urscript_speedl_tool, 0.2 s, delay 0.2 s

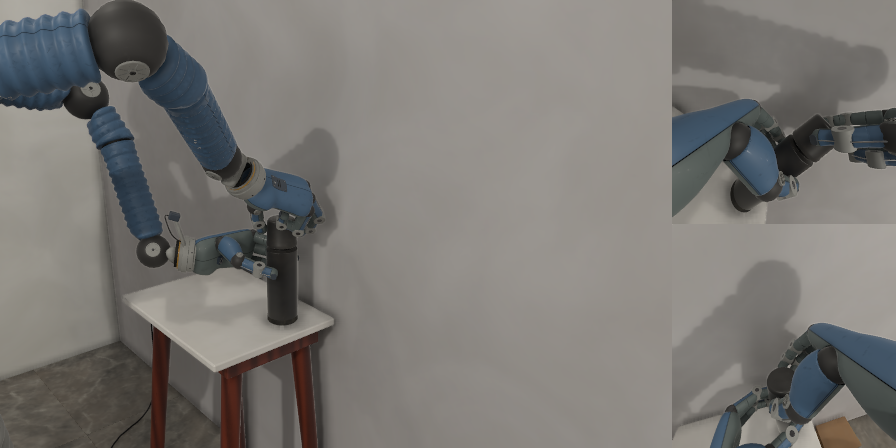R -126 508 1477, -12 82 56, 98 -1 22, 64, tips 28 29 198, 42 119 200, 11 119 199, -19 69 90. L -133 615 1488, 86 21 -46, -47 1 -88, 67, tips 27 -26 198, 37 -117 199, 7 -119 199, -22 -116 194. Camera 1441, 0 32 95, 100 -1 0

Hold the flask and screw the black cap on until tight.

speedl(in_tool([0.000, -0.004, 0.002, -0.42, 0.01, 0.60]), a=5) # right
rq_move(173) # right
set_thumb([0.000, 0.000, 0.000]) # right
set_index([0.000, 0.000, 0.000]) # right
set_middle([0.000, 0.000, 0.000]) # right
set_ring([0.000, 0.000, 0.000]) # right
speedl(in_tool([0.000, 0.005, -0.001, 0.40, -0.01, -0.09]), a=5) # left
rq_move(169) # left
set_thumb([0.000, 0.000, 0.000]) # left
set_index([0.000, 0.000, 0.000]) # left
set_middle([0.000, 0.000, 0.000]) # left
set_ring([0.000, 0.000, 0.000]) # left
